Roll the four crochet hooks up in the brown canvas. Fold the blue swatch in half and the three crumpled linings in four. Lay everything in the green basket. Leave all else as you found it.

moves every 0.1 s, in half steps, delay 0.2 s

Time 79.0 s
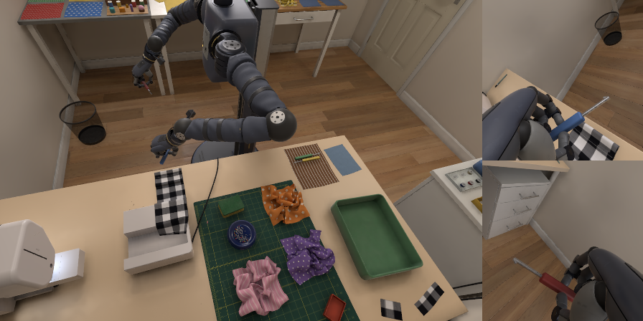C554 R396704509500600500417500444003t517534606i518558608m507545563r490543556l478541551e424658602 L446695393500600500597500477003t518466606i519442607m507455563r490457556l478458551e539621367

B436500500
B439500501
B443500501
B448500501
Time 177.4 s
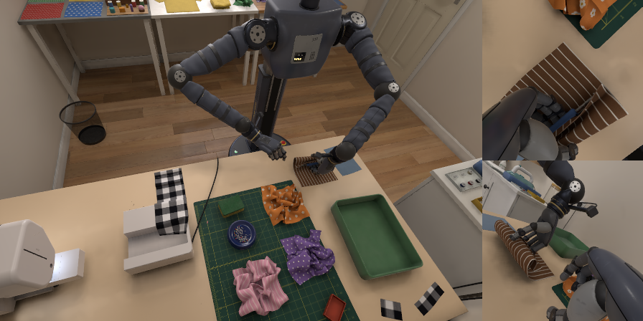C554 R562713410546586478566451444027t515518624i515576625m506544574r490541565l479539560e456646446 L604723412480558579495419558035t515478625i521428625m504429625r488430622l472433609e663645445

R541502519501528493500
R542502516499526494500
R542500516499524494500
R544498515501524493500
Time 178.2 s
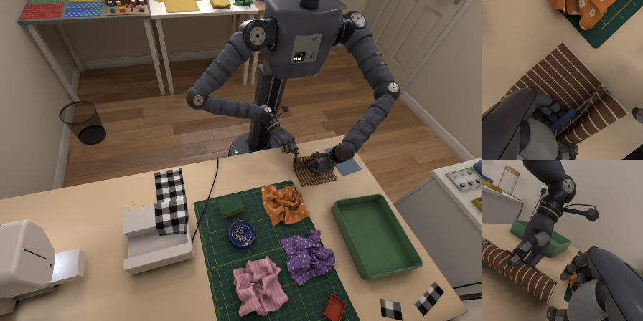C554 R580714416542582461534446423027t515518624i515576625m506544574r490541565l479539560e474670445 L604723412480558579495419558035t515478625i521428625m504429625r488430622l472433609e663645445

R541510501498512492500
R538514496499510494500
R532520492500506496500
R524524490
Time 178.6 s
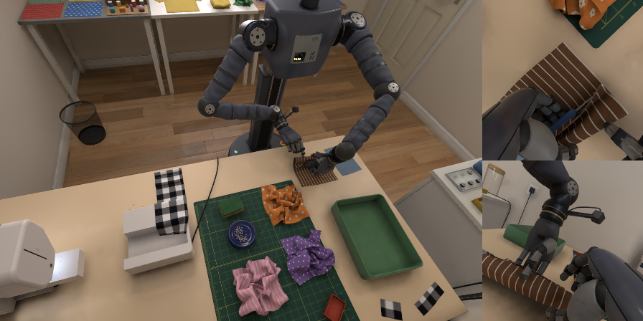C554 R589715417543579456523443421027t515518624i515576625m506544574r490541565l479539560e484679446 L604723412480558579495419558035t515478625i521428625m504429625r488430622l472433609e663645445

R514522488
R508516489
R505512493
R506510495
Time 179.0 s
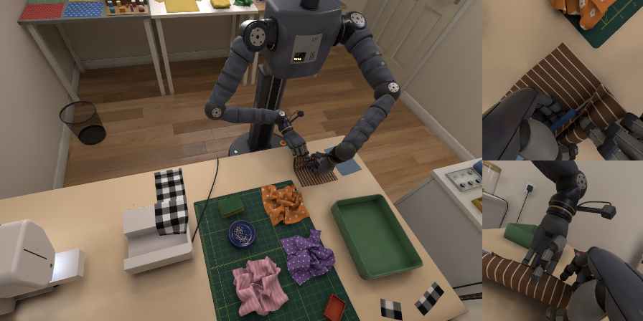C554 R593720414543578455521443421027t515518624i515576625m506544574r490541565l479539560e488682446 L604723412480558579495419558035t515478625i521428625m504429625r488430622l472433609e663645445

R506508495
R504508495
R503506496
hold
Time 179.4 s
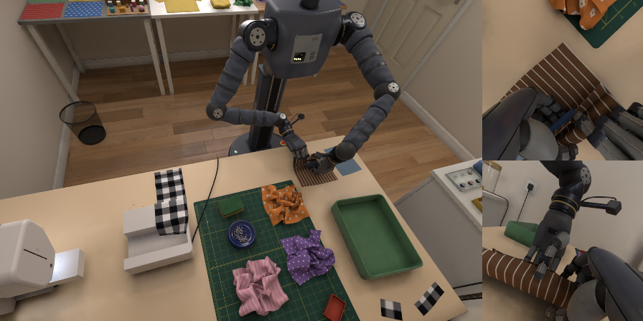C554 R595722413544578455521443421027t515518624i515576625m506544574r490541565l479539560e490682446 L604723412480558579495419558035t515478625i521428625m504429625r488430622l472433609e663645445

R500500500
hold
hold
hold
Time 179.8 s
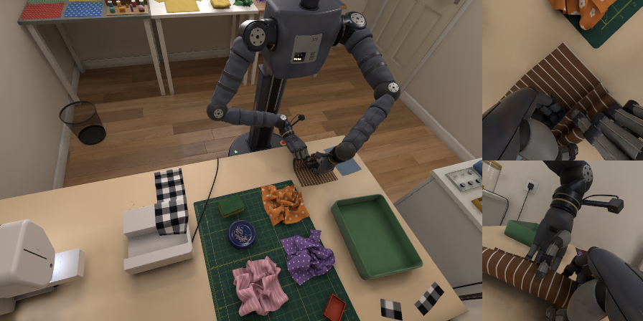C554 R595723413544578455521443421027t515518624i515576625m506544574r490541565l479539560e490682446 L604723412480558579495419558035t515478625i521428625m504429625r488430622l472433609e663645445

hold
R500500500
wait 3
Rt500504500i499498500
Rt500506500i499495500
Ri500495500
Rt500505500i500495500
Rt500504500i500494500
Rt500504500
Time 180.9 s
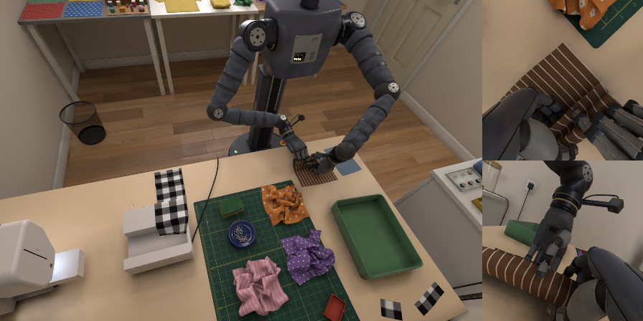C554 R595723413544578455521443421020t515523624i515572625m506544574r490541565l479539560e490682446 L604723412480558579495419558035t515478625i521428625m504429625r488430622l472433609e663645445

Rt500504500i500494500
Rt500504500i500494500
Rt500504500i501494500
Rt500504500i501493500
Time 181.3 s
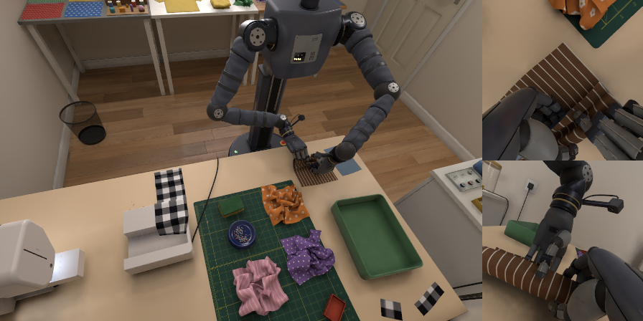C554 R595723413544578455521443421012t515528624i515567626m506544574r490541565l479539560e490682446 L604723412480558579495419558035t516478625i521428626m504429625r488430622l472433609e663645445

Rt500504500i501493500
Rt500504500i501492499
Rt500505500i501492499
Rt500505500i501492499
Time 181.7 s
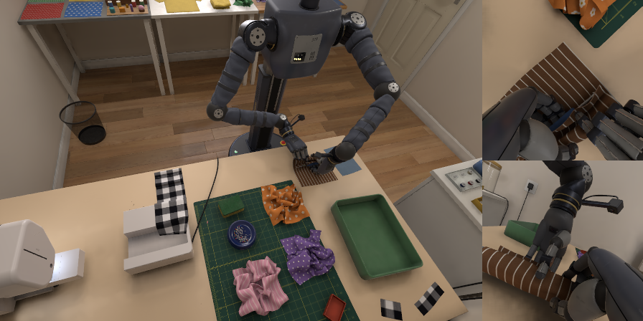C554 R595723413544578455521443421005t515532625i516560626m506544574r490541565l479539560e490682446 L605723412480558579495419558035t516478625i521428626m504429625r488430622l472433609e663645445

Rt500507499
Rt500506498
Rt501512497i502488497m500500499r500500499l500501499
Rt502517495i503483494m500500497r500500497l501500497
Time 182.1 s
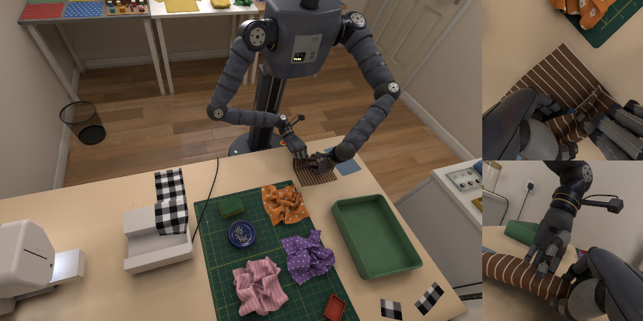C554 R595723413544578455521443421004t514532626i516558627m506544574r490541565l479539560e490682446 L605723412480558579495419558034t516477625i521427626m504429625r488430622l472433609e663645445

Rt502519494i503481493
Rm500500497r500500497l501501497
Rm500500497r500500497l501500497 Lt500492498i500506499m500503500r500501500l500501500
Rm500500497 Li500503500m500502500
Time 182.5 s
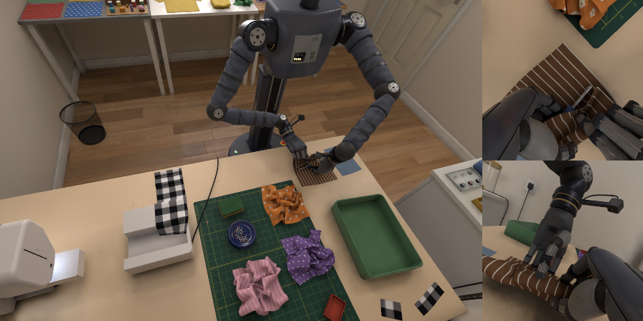C554 R595723413544578455521443421003t512533625i517557627m506544572r490541563l479539557e490682446 L604723412479558579495419558019t516467623i521434624m504432624r488431622l472433609e663645445

Rt505518495m500500497r500500497l500500498 Lt500499500m500502500r500501500
Rm500500497l500500498 Lt500501501
Rm500500497r500501497 Lt500499500i500502500m500502500r500501500
Rm500500497l500501498 Lt500502501i500500501
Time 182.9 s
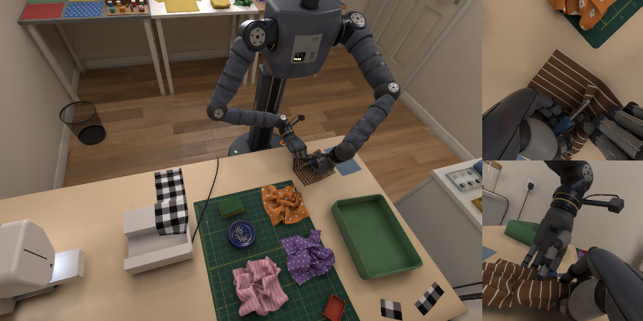C554 R595723413544578455521443421002t511533625i517557627m506544568r490540560l479539554e490682446 L604723412480558579495419558013t516463622i521438624m504434624r488432621l472434609e663645445

Rm500500497
Rr499501498
Rm500501498l500501499 Li500501499m500501500
Rr499501499
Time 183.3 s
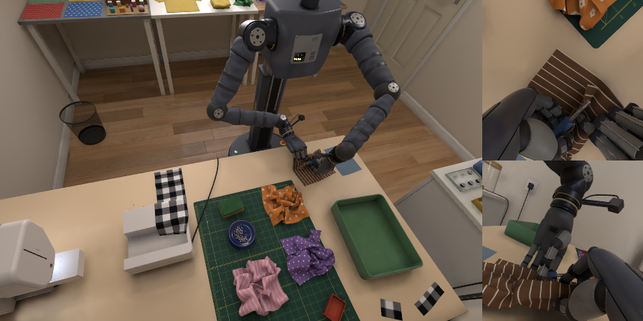C554 R595723413544578455521443421003t511533625i517557627m506544564r490541557l479540552e490682446 L604723412480558579495419558014t516465623i521438625m504435625r488433621l472434609e663645445

Rr500501499l500501499 Li500501500m500501500
hold
hold
Rr500501500
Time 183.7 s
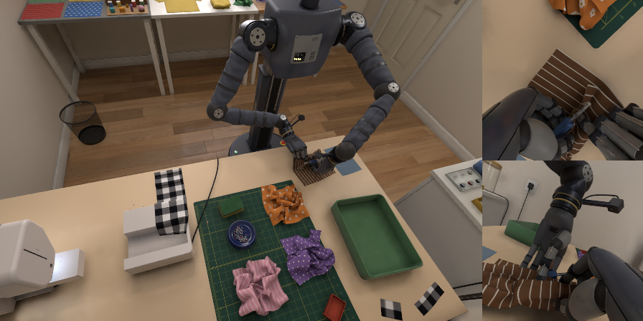C554 R595723413544578455521443421003t511533625i517557627m506545563r490542556l478541551e490682446 L604723412480558579495419558013t516465623i521439624m504435625r488433621l472434609e663645445

Lt500499500m500501500
hold
hold
Li500501500m500501500
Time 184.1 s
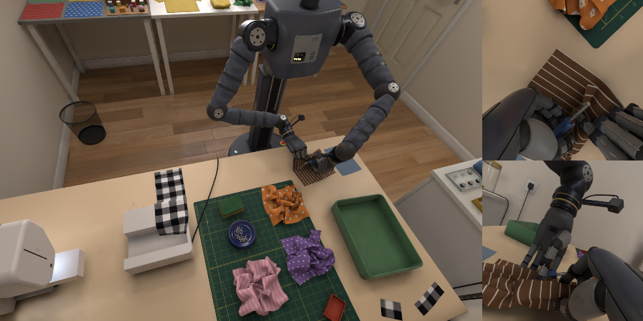C554 R595723413544578455521443421003t511533625i517557627m506545563r490543556l478542551e490682446 L604723412480558579495419558013t516465623i521439625m504436625r488433621l472434609e663645445

hold
hold
Lm500501500
Lt500499500
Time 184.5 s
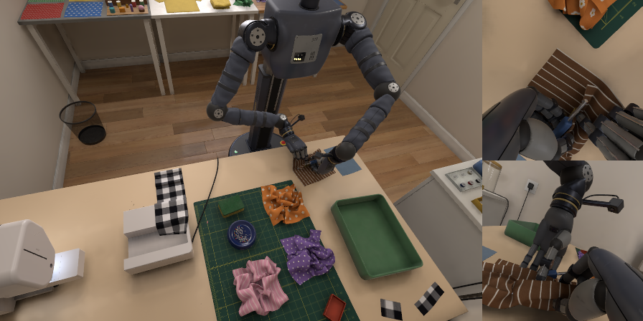C554 R595723413544578455521443421003t511533625i517557627m506545563r490543556l478542551e490682446 L604723412480558579495419558012t516465623i521440625m504436625r488433621l472434609e663645445

hold
hold
Li500501500m500501500
hold
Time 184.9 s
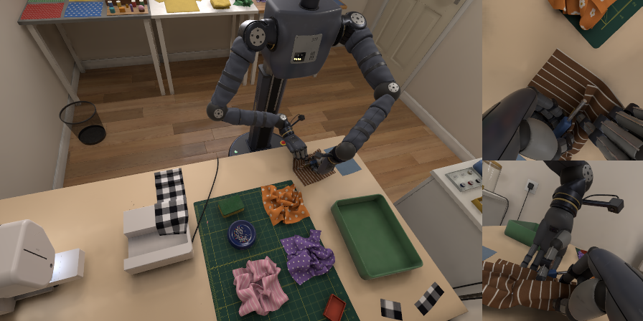C554 R595723413544578455521443421003t511533625i517557627m506545563r490543556l478542551e490682446 L604723412480558579495419558011t516464623i521440625m504437625r488433621l472434609e663645445

hold
Lt499499500m500501500
L500498500497498499500t499502500i500498500m500498500r500498500l500498501
L501494502490496498500t499514502i500487501m500488501r500490501l500492501
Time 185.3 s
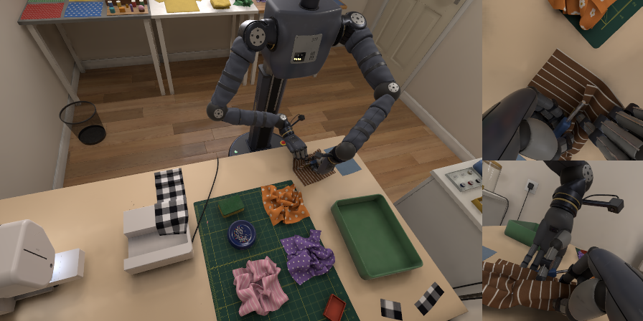C554 R595723413544578455521443421003t511533625i517557627m506545563r490543556l478542551e490682446 L604723412480558579495419558010t516464623i521441625m504438625r488433621l472434609e663645445

L502494504485496497500t500527502i500475501m500479501r500485501l500479500
L503494505483496498500t500529501i500474500m500477500r500481500l499478499
L503494505484496499500m500484499r500486499l500484498
L502496504484494499500i500492499
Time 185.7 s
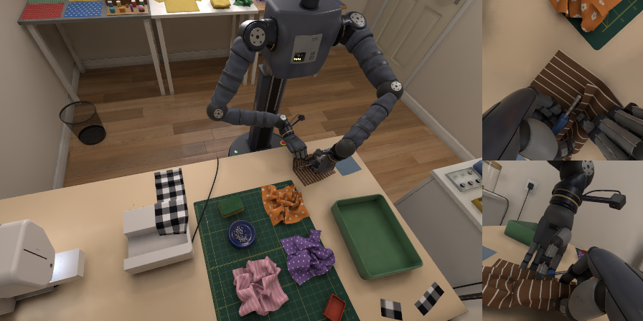C554 R595723413544578455521443421003t511533625i517557627m506545563r490543556l478542551e490682446 L605722412479564574492424564043t515481625i521423626m504422626r488421623l472420611e668643447

L500498504485494497500l501498499
L501498506485496497500
L499496507483496498500
L501496506483494498500
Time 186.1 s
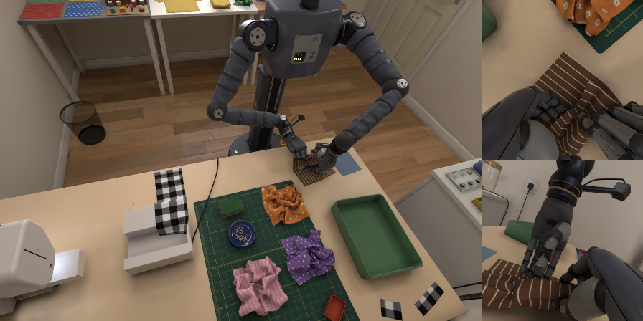C554 R595723413544578455521443421003t511533625i517557627m506545563r490543556l478542551e490682446 L605722413477573565489432572070t515496624i521411625m504411625r488411621l473411609e672641449

L499498507486494498500
L501500506486494498500e514490506
L499500507483496498500
L498498505483496498500
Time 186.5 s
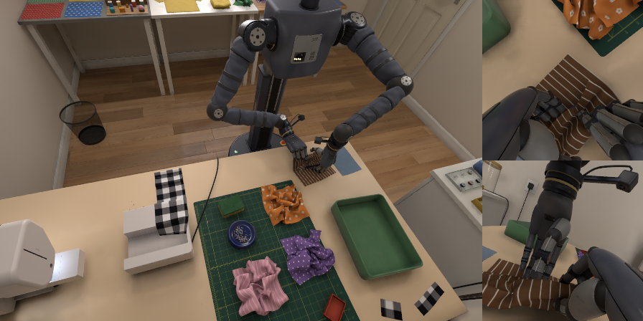C554 R595723413544578455521443421003t511533625i517557627m506545563r490543556l478542551e490682446 L605721414476580555485441580070t515496624i521411625m504411625r488410621l473411609e676640451

L499500507486496498500
L499500507486494498500
L499502507485494497500
L499502507483496498500
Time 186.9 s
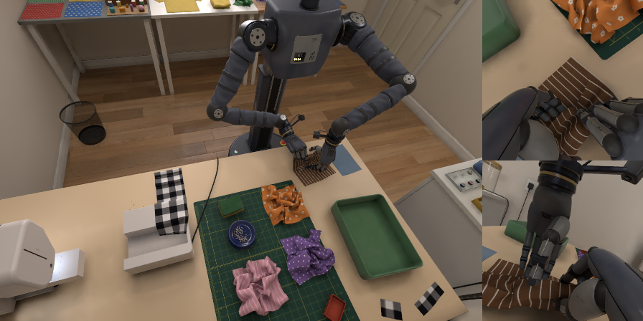C554 R595723413544578455521443421003t511533625i517557627m506545563r490543556l478542551e490682446 L605722415475586544482451585070t515496624i521411625m504411625r488410621l473411609e679639452

L498504505483496498500
L499504503486494498500
L501502502488496499500e504498503
L502496499
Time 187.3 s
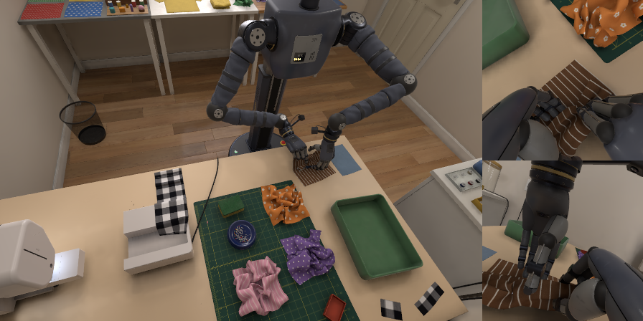C554 R595723413544578455521443421003t511533625i517557627m506545563r490543556l478542551e490682446 L604722415475591533478461590070t515496624i521411625m504411625r488410621l473411609e680640454

L503486496
L507478496
L512472496
L515468494
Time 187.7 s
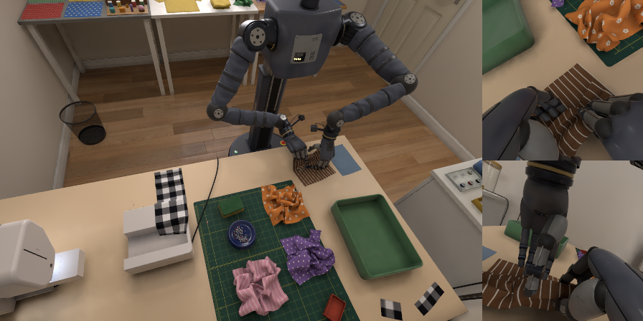C554 R595723413544578455521443421003t511533625i517557627m506545563r490543556l478542551e490682446 L605721415475593528476466591070t515496624i521411625m504411625r488410621l473411609e681638454

L521468496498500501500
L527470500495502503500
L531476504494504505500
L537482506494504505500
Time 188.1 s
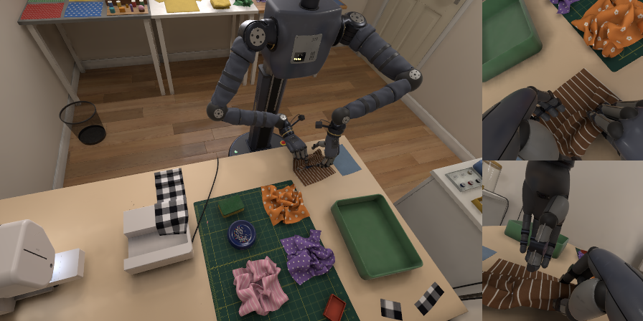C554 R595723413544578455521443421003t511533625i517557627m506545563r490543556l478542551e490682446 L609714414475593527476467591070t515496624i521411625m504411625r488410621l473411609e686634457

L538484507492504506500
L538488507492504506500
L536492508494504505500
L531494508496504505500e526488532
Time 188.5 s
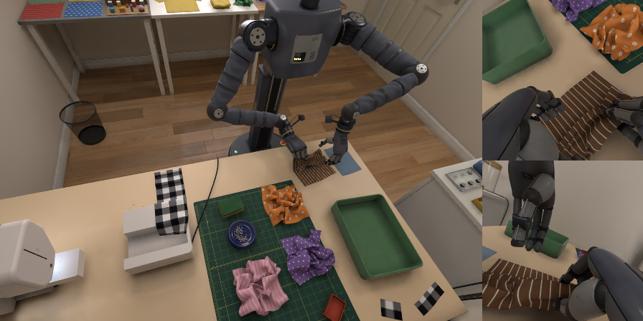C554 R595723413544578455521443421003t511533625i517557627m506545563r490543556l478542551e490682446 L616710415471593523481471594070t515496624i521411625m504411625r488410621l473411609e694632465

L524498508495502503500e519488524
L518500504e514494518
L511500503
L503500501501500502500
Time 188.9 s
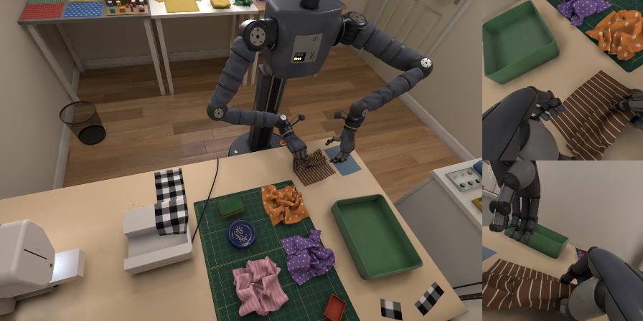C554 R595723413544578455521443421003t511533625i517557627m506545563r490543556l478542551e490682446 L622709416469593519483475595070t515496624i521411625m504411625r488410621l473411609e699631471

L500500500
hold
hold
L504500500497504499500
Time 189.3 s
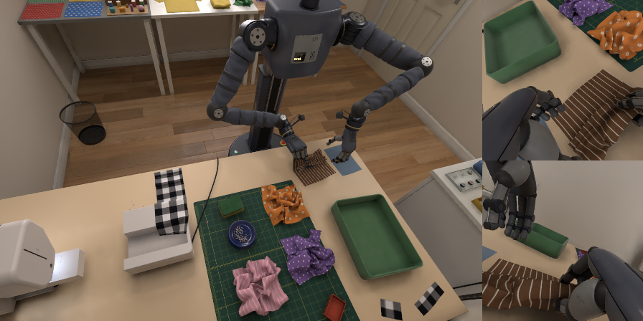C554 R595723413544578455521443421003t511533625i517557627m506545563r490543556l478542551e490682446 L623709417468593520484474595070t515496624i521411625m504411625r488410621l473411609e699631471

L510500497495508498500
L516498496494514497500
L522498495492520497500
L528500497489524497500
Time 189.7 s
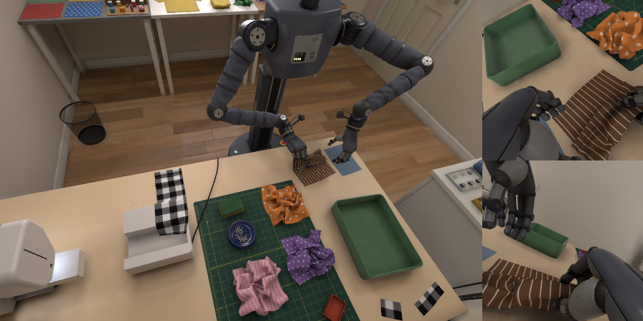C554 R595723413544578455521443421003t511533625i517557627m506545563r490543556l478542551e490682446 L625709416471594519489477597070t515496624i521411625m504411625r488410621l473411609e700630473

L532500497488526495500
L533498499488528495500
L534498500488530495500
R500498500503502501500 L533500503486530494500
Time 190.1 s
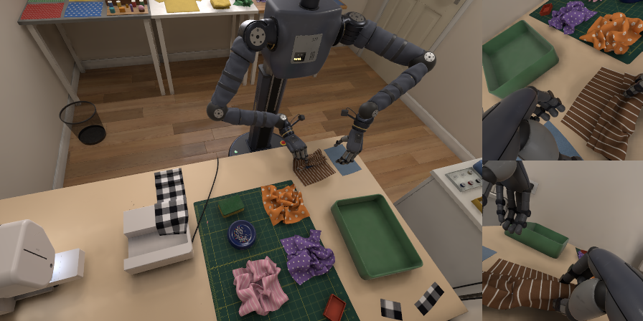C554 R595723413544578455521443421003t511533625i517557627m506545563r490543556l478542551e490682446 L632709415477596516508485599070t515496624i521411625m504411625r488410621l473411609e704627478

R502498499505502502500 L532500506487530496500
R503496496509504504500 L533500508487528496500e511478521
R502496495514506506500 L534498509485526497500
R503496496518506509500 L532502513482526500500
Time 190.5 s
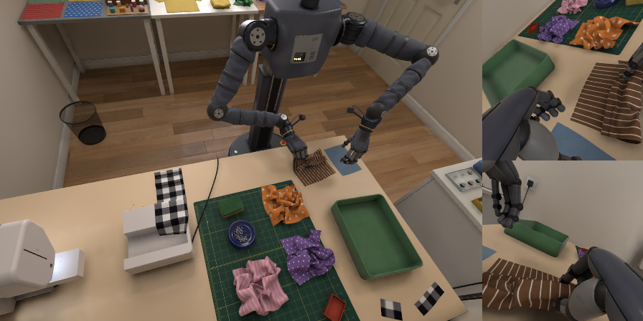C554 R595723412541580457520446418003t511533625i517557627m506545563r490543556l478542551e490682445 L640709416484598510529495596070t515496624i521411625m504411625r488410621l473411609e707623483

R504494495521506509500 L532504515479524502500
R505494493523506510500 L534508518477522503500
R503496494523508510500 L533512521478522505500
R503496494522508511500 L532516522478522505500
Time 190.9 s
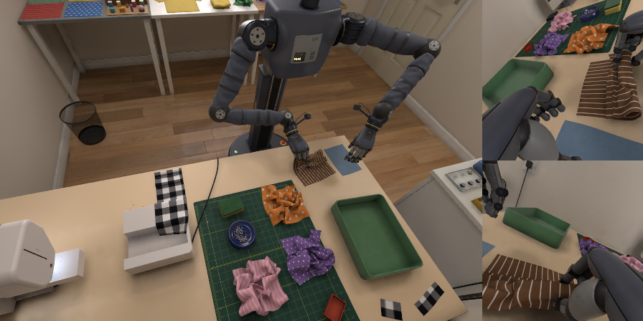C554 R595722412534589469519461410003t511533625i517557627m506545563r490543556l478542551e493682443 L647710418484599498546509588070t515496624i521411625m504411625r488410621l473411609e710621491

R505496493521506509500 L531518525478522505500
R508496494521504509500e523532535 L529518525479522504500
R511494494519504510500e538574609 L526518525481520503500e502498508
R506498495517504511500e564588654 L525518526481518503500e508518523
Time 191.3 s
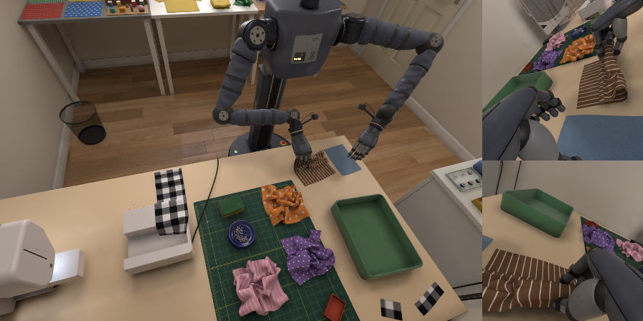C554 R597721410527595482517477404003t511533625i517557627m506545563r490543556l478542551e498684443 L653714423479597485559525577070t515496624i521411625m504411625r488410621l473411609e710616492

R500500491518506513500e589570650 L524518528484516504500e507522526
R499502489519508515500e600542615 L519514524488514504500e504518521
R501502488521506514500e597520569 L513512516492510502500
R503502489518506513500e581508534 L508508507494506501500
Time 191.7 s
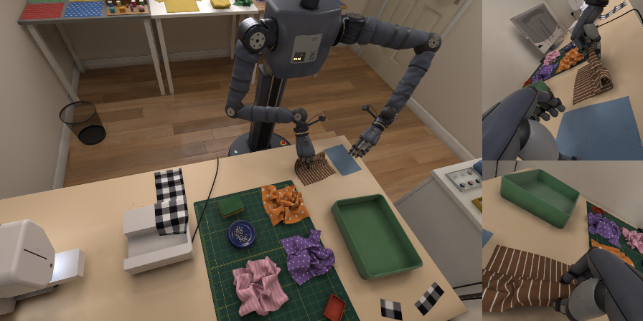C554 R597721410518598496515493401003t511533625i517557627m506545563r490543556l478542551e515699471 L658717428474594476567535565070t515496624i521411625m504411625r488410621l473411609e712620497

R503500492516504510500e565502516
R502498495513504507500
R503498496508502507500
R503500496505502504500e518498495
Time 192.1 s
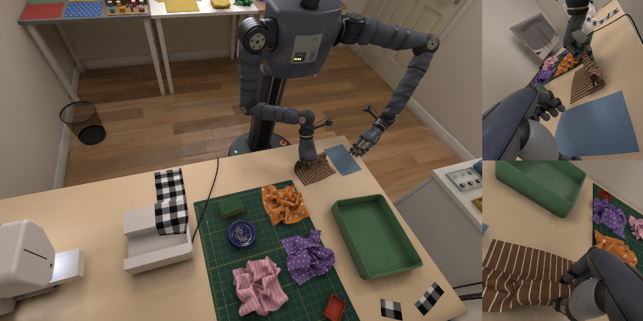C554 R597721408511599508512507401003t510533625i517557627m506545563r490543556l478542551e529699476 L659718429473593474569538562070t515496624i521411625m504411625r488410621l473411609e712621498

hold
hold
hold
hold
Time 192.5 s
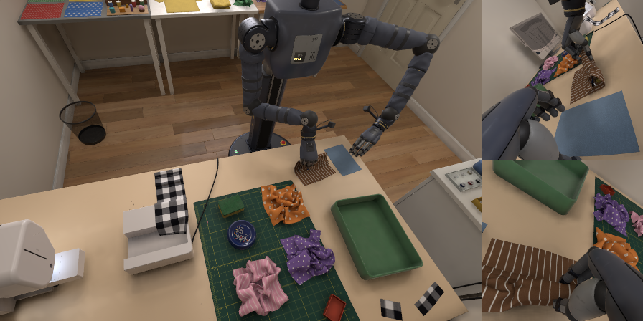C554 R598722408509599510511509401003t510533625i517557627m506545563r490543556l478542551e531699475 L659718429473593474569537562070t515496624i521411625m504411625r488410621l473411609e712621498

hold
R500498500
R501496497503502501500
R502496495504504503500
R503496494506506503500
R506498490506508503500
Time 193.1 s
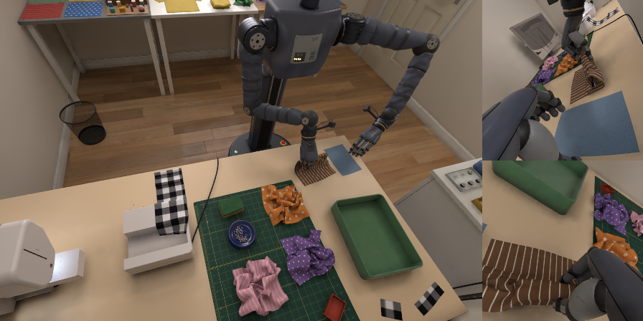C554 R598721407508599511510510401003t510533625i517557627m506545563r490543556l478542551e532699474 L659718429473593474569537562070t515496624i521411625m504411625r488410621l473411609e712621498

R507496487506508503500e518494477
R505498488506508503500e515494476
R505500488506508503500e515494481
R506502490505508502500e517494485
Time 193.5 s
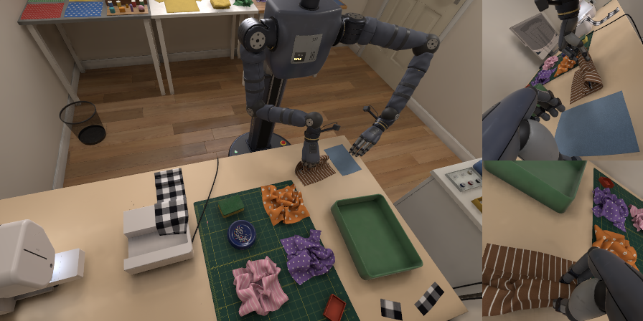C554 R599721405506599516504515401003t511533625i517557627m506545563r490543556l478542551e536698470 L659718429473593474569537562070t515496624i521411625m504411625r488410621l473411609e712621498

R506502490505506502500
R506504490505506502500
R506506490504506503500
R504508491503506501500
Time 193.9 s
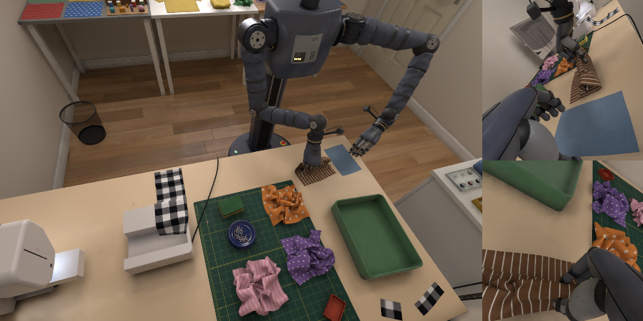C554 R600721403506598520499520402003t511533625i517557627m506545563r490543556l478542551e540697467 L659718429473593474569537563070t515496624i521411625m504411625r488410621l473411609e712621498

R503508494503506501500
R502508495e501498493
R500508496500502500500e496498493
R501508497500502500500
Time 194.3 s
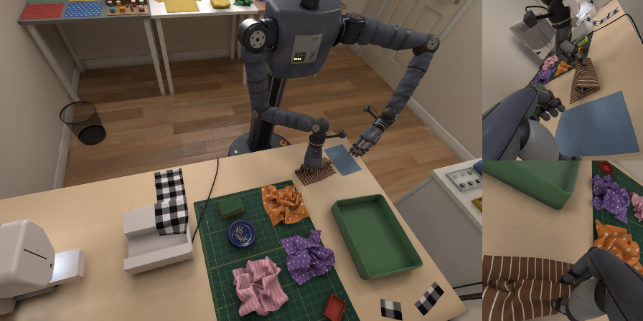C554 R601723402506598521495522402003t510533625i517557627m506545563r490543556l478542551e541696466 L659718429473593474568537562070t515496624i521411625m504411625r488410621l473411609e712621498

hold
hold
hold
hold
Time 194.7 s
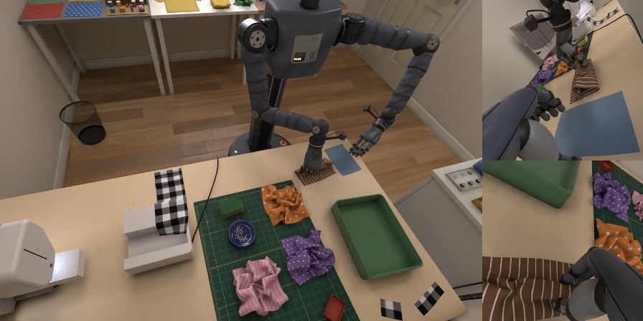C554 R601724401506598521494522403003t511533625i517557627m506545563r490543556l478542551e541696466 L659718429473593474568537563070t515496624i521411625m504411625r488410621l473411609e712621498

hold
hold
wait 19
R498498501
R497496504497498499500
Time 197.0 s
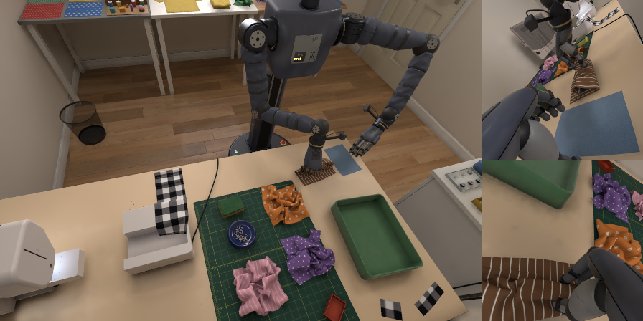C554 R601724401506598521494521403003t511533625i517557627m506545563r490543556l478542551e541696466 L659718429473593474568537563070t515496624i521411625m504411625r488410621l473411609e712621498

R497494506495496498500
R494494510493494495500
R491492514490492494500
R490492516485492492500
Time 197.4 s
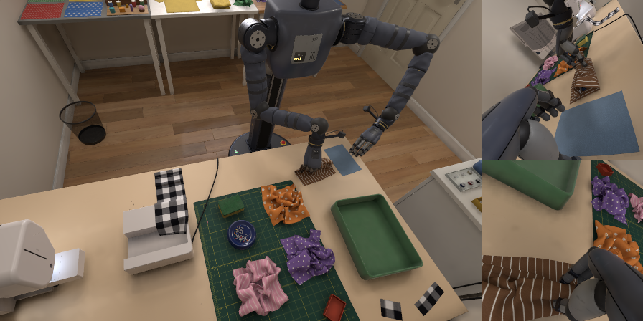C554 R601723402507598518497518402003t511533625i517557627m506545563r490543556l478542551e539697467 L659718429473593474568537563070t515496624i521411625m504411625r488410621l473411609e712621498

R490496516482492491500e450512521
R491500518478492489500e439510516
R489500517478492489500e437508522
R488500520478492489500
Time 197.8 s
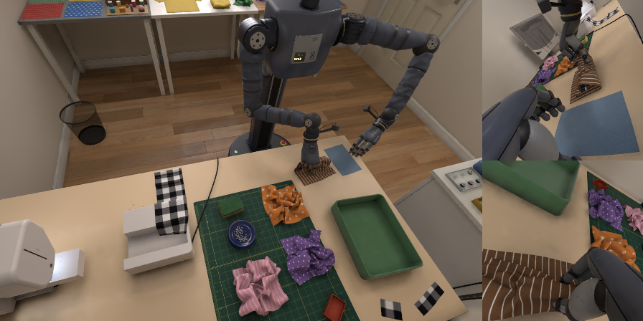C554 R599722405513599505504505400003t510533625i517557627m506545563r490543556l478542551e529699472 L659718429473593474569537562070t515496624i521411625m504411625r488410621l473411609e712621498

R490500519476492488500
R491502518476492488500
R489504517476496488500
R489506517475498486500e448496529
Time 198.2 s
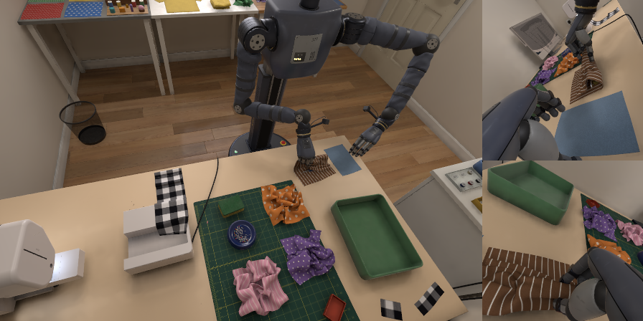C554 R597722408520598491509489401003t510533625i517557627m506545563r490543556l478542551e520700477 L659718429473593474568537562070t515496624i521411625m504411625r488410621l473411609e712621498

R490508519476498485500e449494529
R490510519477498487500e457492534
R490510516477500487500
R490512516477500487500
